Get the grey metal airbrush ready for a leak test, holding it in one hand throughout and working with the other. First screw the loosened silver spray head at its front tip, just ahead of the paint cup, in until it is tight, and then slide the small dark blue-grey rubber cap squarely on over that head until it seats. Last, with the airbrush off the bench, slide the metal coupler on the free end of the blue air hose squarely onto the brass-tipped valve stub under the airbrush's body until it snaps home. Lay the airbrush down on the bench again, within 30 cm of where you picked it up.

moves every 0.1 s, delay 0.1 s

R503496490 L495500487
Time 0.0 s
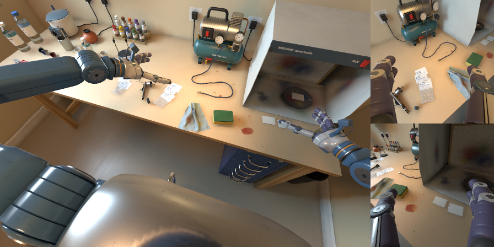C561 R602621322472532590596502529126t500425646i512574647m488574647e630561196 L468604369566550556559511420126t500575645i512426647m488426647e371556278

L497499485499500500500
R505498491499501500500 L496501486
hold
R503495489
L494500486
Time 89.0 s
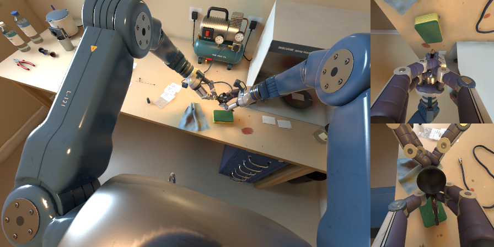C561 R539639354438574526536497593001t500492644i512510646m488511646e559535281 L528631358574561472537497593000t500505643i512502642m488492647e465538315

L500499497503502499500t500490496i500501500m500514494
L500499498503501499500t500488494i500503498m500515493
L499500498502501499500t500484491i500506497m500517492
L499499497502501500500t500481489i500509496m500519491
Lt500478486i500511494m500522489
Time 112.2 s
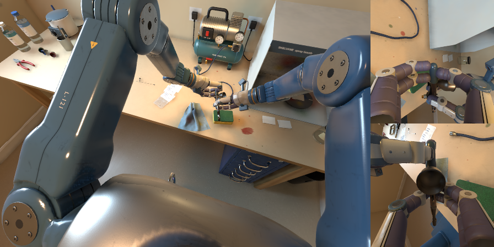C561 R532638350428565525570567526001t500492645i512510645m488510645e559536281 L533634365580559512560425471007t500514630i512490631m488491631e470532310

hold
L499503492
hold
Ri500473484m500474486
L499501497
L498500501
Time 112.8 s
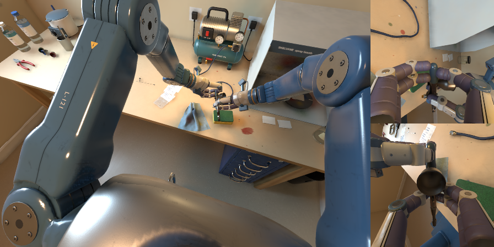C561 R532638350428565526570567526001t500492645i512510646m488510645e559536281 L533635365580559512560425471007t500514630i512490631m488491631e470532310

L498499504
L498498505
L499498502
hold
hold
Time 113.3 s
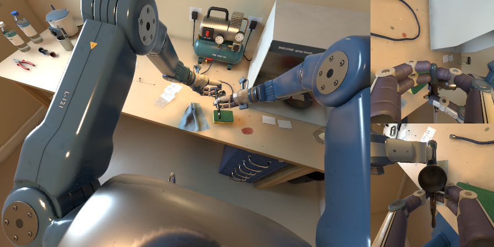C561 R532637352429565526570566526001t500492645i512510646m488510645e559536281 L532634367580559512560425471007t500515630i512490631m488491631e469533311

L501497499503503500500
L502496498505505501500
L503496497506505502500
L503496497506505502500
L502496497504504501500
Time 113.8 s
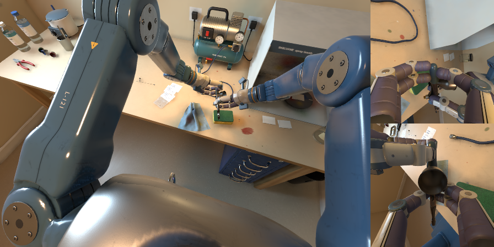C561 R532637352429565526570566526001t500492645i512510646m488510646e559536281 L533633367579560511559429462007t500515630i512490631m488491631e470532310

hold
hold
Lt500490494i500509494m500508495
Lt500496498i500503498m500503498
Lt500501500i500499500m500499500
Lt500503500i500497500m500497500
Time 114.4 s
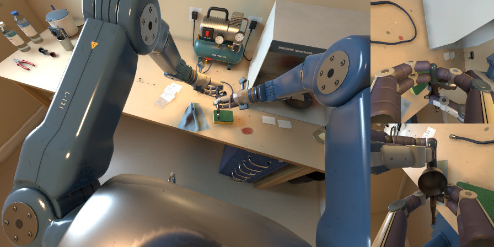C561 R532637352429565527570566526001t500492645i512510646m488510646e559536281 L534633367579561510559430460008t500515630i512489631m488491631e470532310

Lt500505500i500496500m500495500
L500499498t500510499i500489499m500487499
Lt500506500i500491499m500486499
Lt500503500i500494500m500492500
Lt500499500m500498500
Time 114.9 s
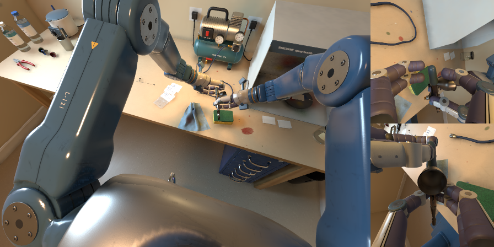C561 R532637351429565526570566526001t500492645i512509645m488510646e559536281 L534633367579560510559430460028t500523630i512479630m488477630e470532310

Lm500502500
hold
Li500501500
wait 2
L497497497
L482486496
L467476495501501501500
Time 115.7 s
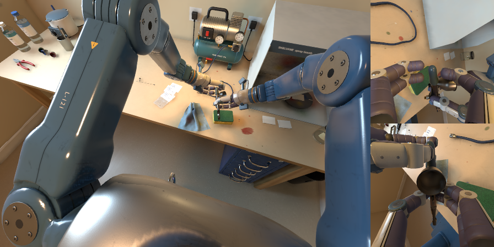C561 R532637351428565526570566526001t500492645i512510645m488510646e559536281 L532632367579561510559430460026t500522629i512479631m488479630e467529310

R499497498499502500500 L471483498504508504500
R500496498497505500500 L482496503508515508500
R502497499495506501500 L492506507511518511500
R503497500495506501500 L498510508512520512500
R502496499495507501500 L499512508512521513500
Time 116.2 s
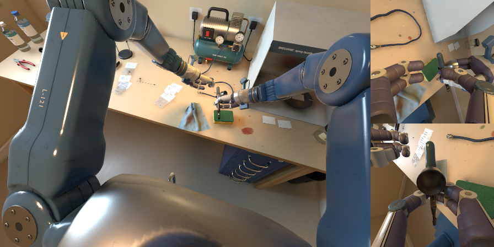C561 R534636352430566528571568518001t500492645i512510645m488510646e559534281 L522629369572569502555444438026t500522629i512479631m488479630e462528311

R501496498496507500500 L497512508512520513500
R500496498496506500500 L496512509512520512500
R501496499495506501500 L497513510512520512500
R502497500495506501500 L497513510512519513500
R502496500495507500500 L497513511512519513500
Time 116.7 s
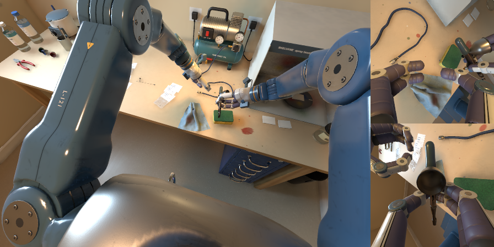C561 R535635352433568530572569504001t500492645i512510645m488510646e558533280 L520636374555584494538469413026t500522629i512479631m488479630e467535313

R502495499494509500500 L497513512513520513500
R502494499493511501500 L497513512513520513500
R502495499493510501500 L497512513513519513500
R502496499494507501500 L497514512513518513500
R502496499495506501500 L496516511512518513500
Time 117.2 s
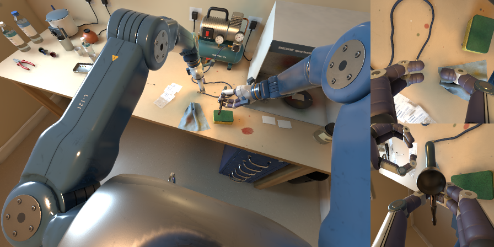C561 R537633354438571533570569481001t500492645i512510645m488510646e557530278 L518645384528596501503500400026t500522629i512479631m488479630e475547315

R501496499496506500500 L496517510512518513500
R501497499496506500500 L496515509512517512500
R500497499496506501500 L496513506510514510500
R500497498 L496508499505508506500
hold
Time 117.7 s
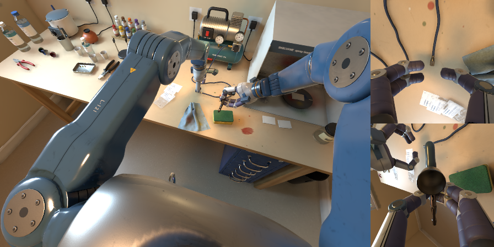C561 R539633354441574533566568468001t500492645i512510645m488510646e556528278 L517653392510598515473517405026t500522629i512479631m488479630e479555315

R498498498500500500500
L496503489
hold
L495508488t500496500i500503499m500503500
L495524486499500501500t500497499
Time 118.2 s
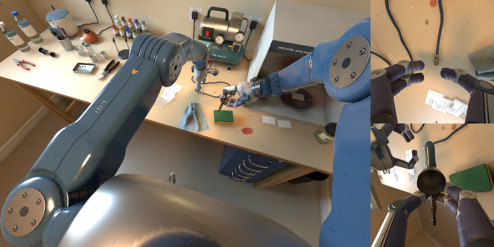C561 R539632355441574533566567467001t500492645i512510645m488510646e556528278 L517652393509598517470519406026t500522629i512479631m488479630e480555315

L494539484499501501500t500497500i500503500
L495539485t500497498i500504499m500503499
L495528488t500499500i500501500m500501500
L494516488t500497499i500503499m500504499
Lt500501502i500499501m500500501
